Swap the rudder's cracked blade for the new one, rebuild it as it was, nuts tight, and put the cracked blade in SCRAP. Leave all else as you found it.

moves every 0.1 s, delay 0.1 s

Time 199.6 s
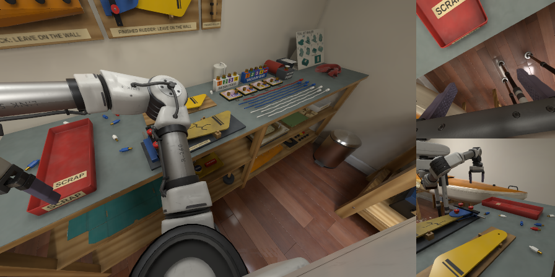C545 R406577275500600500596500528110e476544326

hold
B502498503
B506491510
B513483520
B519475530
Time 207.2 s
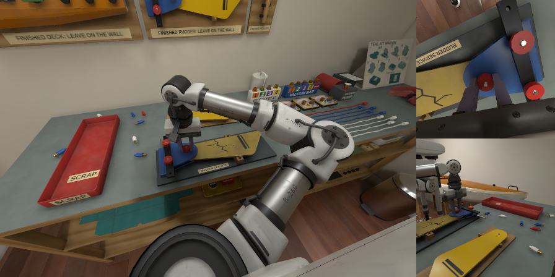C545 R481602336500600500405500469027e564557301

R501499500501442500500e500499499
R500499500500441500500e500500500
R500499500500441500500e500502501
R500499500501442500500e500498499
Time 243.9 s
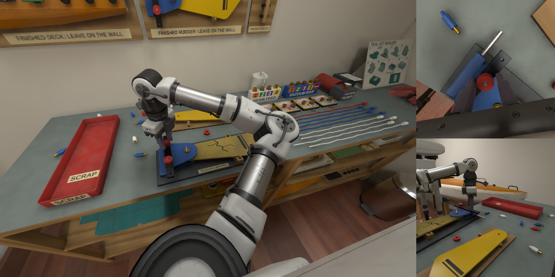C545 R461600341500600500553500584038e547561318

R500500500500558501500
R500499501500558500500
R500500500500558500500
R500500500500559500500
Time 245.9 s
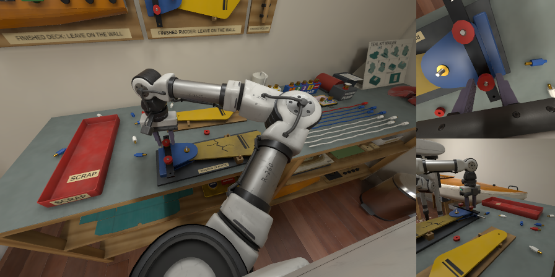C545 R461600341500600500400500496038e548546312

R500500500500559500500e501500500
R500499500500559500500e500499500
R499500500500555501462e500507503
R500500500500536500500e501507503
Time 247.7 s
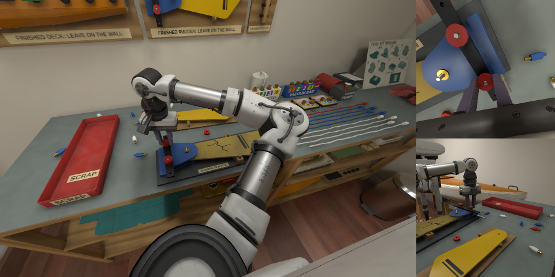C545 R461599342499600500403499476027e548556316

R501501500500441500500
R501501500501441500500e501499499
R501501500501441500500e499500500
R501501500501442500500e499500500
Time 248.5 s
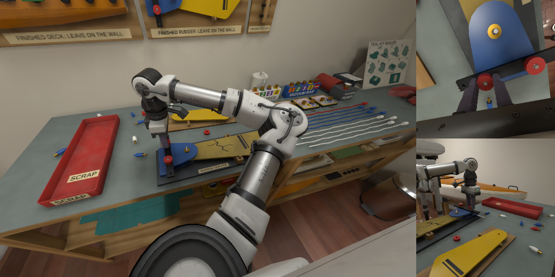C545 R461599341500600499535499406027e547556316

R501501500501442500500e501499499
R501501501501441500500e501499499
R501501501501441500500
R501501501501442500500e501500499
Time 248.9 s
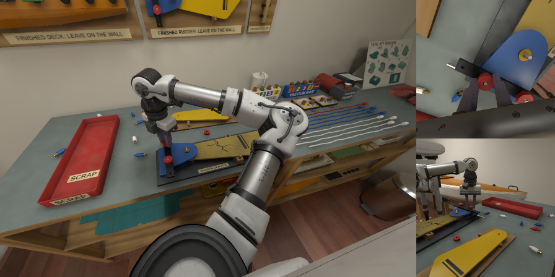C545 R461599341500600499589500455027e547556316

R501501501501442500500e501500499
R501501501501441500500e502497498
R501501501501441500500e501499499
R500501501501442500500
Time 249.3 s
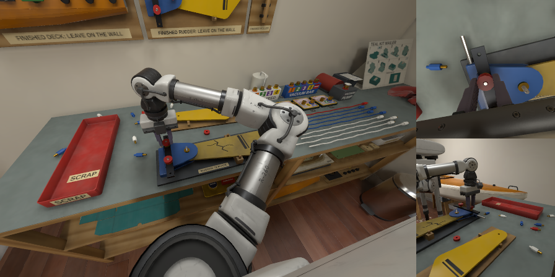C545 R461599341500600500589500546027e547555316

R500501501500442500500
R500501501500445500511
R500501500500464500500
R500501500500485501500
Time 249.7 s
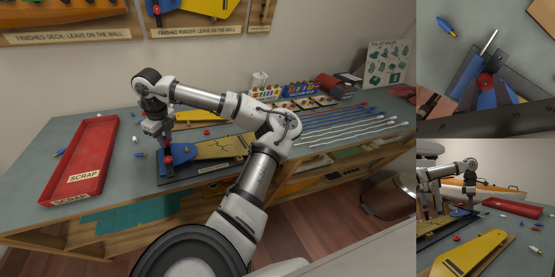C545 R461599341500600500537500593027e547561318

hold
hold
hold
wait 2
R500500500500523500500
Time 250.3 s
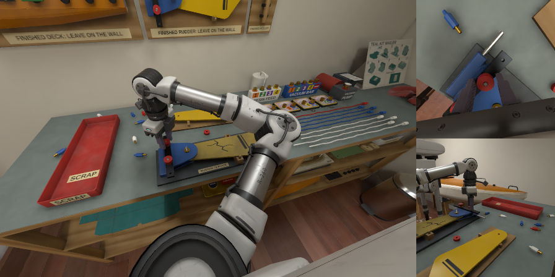C545 R461599341499600500534500594038e547562318

R500500500500547500500
R500499500500558500500e502478493
R500500500500558500500
R500500500500558500500
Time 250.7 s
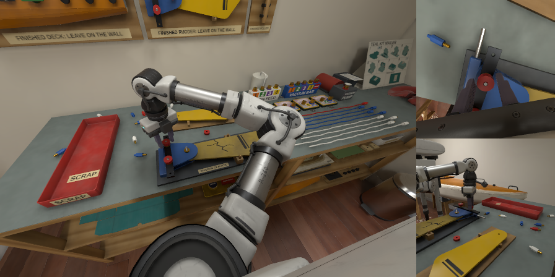C545 R461599341500600500583500555038e548555316

R500500500499559500500
R500499501500559500500
R500500500500558500500
R500500500500558501500e501493496
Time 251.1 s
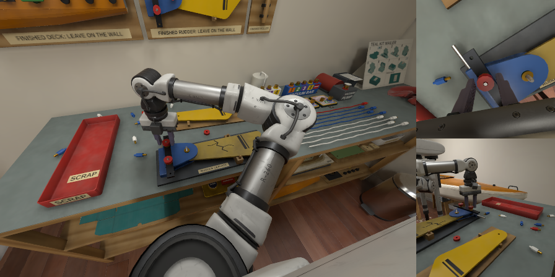C545 R461600341500600500599500485038e548549314

R500500500500559501500
R500500500500559500500e501502500
R500500500500558500500
R500500500500558501500e501504501
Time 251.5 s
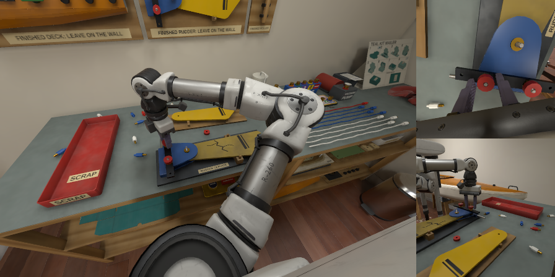C545 R461599341500600500545500411038e547545312

R501500500500559500500e501500500
R500500500500559500500e500506503
R500500500500558500500
R500500500500558501500e500503501
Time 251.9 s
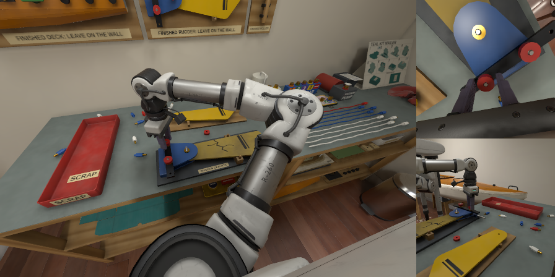C545 R461599341500600500473500404038e548546312

R500500500500558500500e500500500
R499501500499559500500e501505502
R500500500500559500500e499497499
R500500500500558500500e500500500
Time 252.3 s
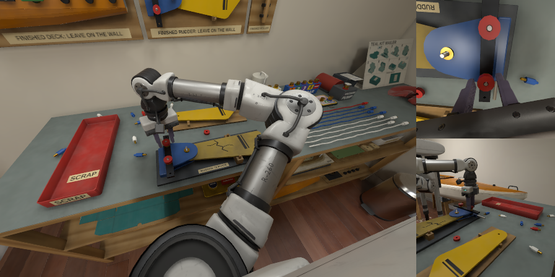C545 R461599341500600500410500456038e548546312

R501500500500558500500e500497499
R500500500500559500500e500502501
R500500500500559500500e500498499
R499500500500558500500e501503501
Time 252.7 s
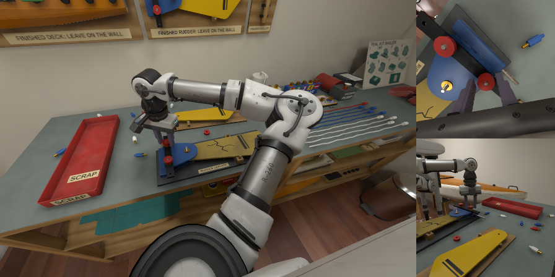C545 R462600341500600500407500538038e548546312

R500500500500555500462e500500500
R500500500500536500500
R501500500500515500500
hold
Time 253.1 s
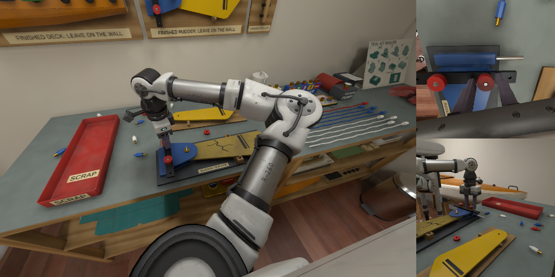C545 R461599341500600500455500589030e547545312

hold
hold
hold
R500500500500476500500
R500500500500453500500
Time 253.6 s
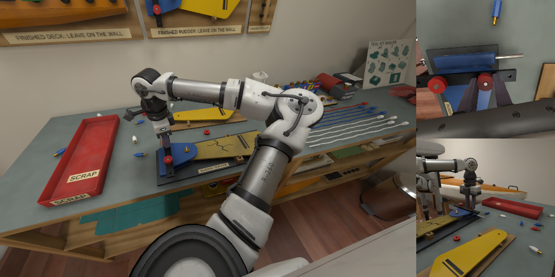C545 R461599341500600500448500585027e548546312

R500500500500442500500
R500500500500442500500e500524509
R500500500500442500500
R500500500500442500500e499507503
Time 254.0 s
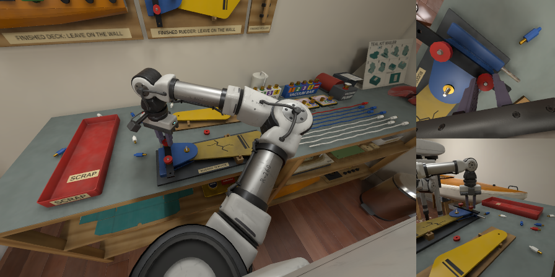C545 R461599341500600500404500528027e548553315

R500500500500441500500
R501500500500441500500e500503501
R501500500500441500500e500497499
R501500500500442499500
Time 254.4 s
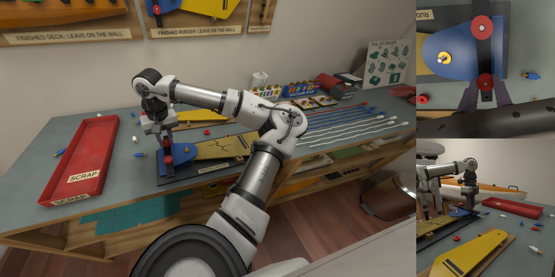C545 R461600341499600500415499447027e548557316

R501500500501442499500e499496499
R501500500501441500500
R501500500501441500500e502495497
R501500500501441500500e501496498
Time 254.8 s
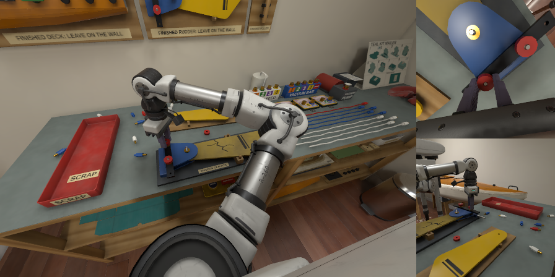C545 R461599341499600500483499401027e548556316

R501500500501442500500
R501500500501442500500e500500500
R501500500501442500500
R501500500501441500500e500495498
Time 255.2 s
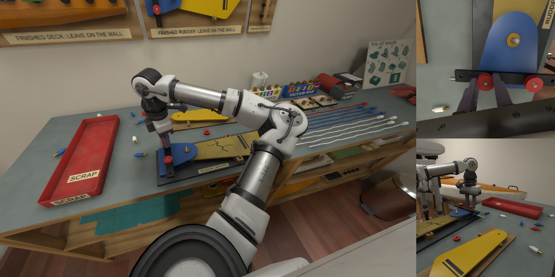C545 R461600341500600500570500429027e548557316

R501500501501441500500e502498498
R501500501501441500500e502501499
R501500501501442500500e501500499
R501500501501442500500
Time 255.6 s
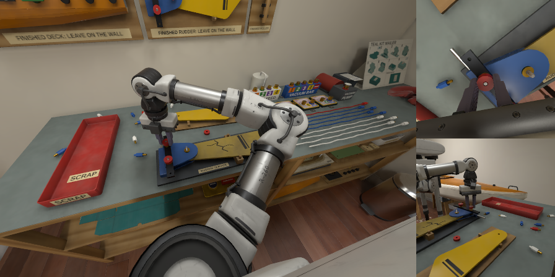C545 R461599341500600500600500506027e547556316

R500500501501442500500e500497499
R500500501500441500500e501497499
R500500500500441500500
R501500500500445500511
